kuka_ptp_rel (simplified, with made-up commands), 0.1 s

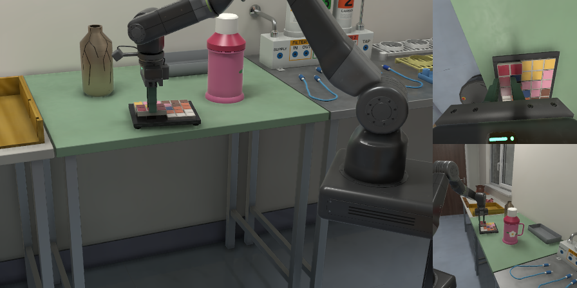R joints -5 49 66 0 65 153, 662 -10 56, 0 0 -100, 53 -85 0, 25. Torso joints 375. Base. Camera -55 1511 680, 30 -87 -40, -94 -34 2

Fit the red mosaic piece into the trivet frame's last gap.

PTP_REL {A1 0.02, A2 0.11, A3 0.20, A4 0.00, A5 -0.31, A6 -0.02}
GRIP(12.8)
